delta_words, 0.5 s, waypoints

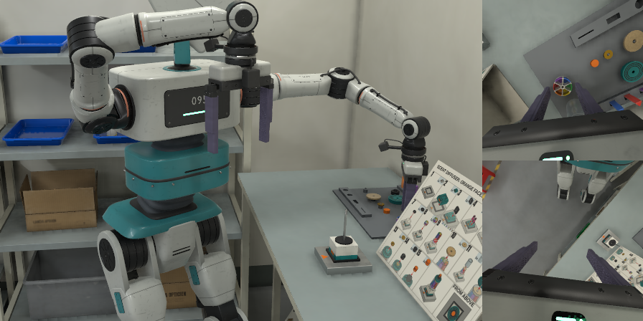R 1 348 1179, 0 100 0, 78 0 62, 128. L 501 678 1579, 0 100 0, 19 0 98, 64. Base. Camera 1514, 0 31 95, 100 -1 0

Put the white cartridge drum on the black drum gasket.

L down 29 near 1 B500500500
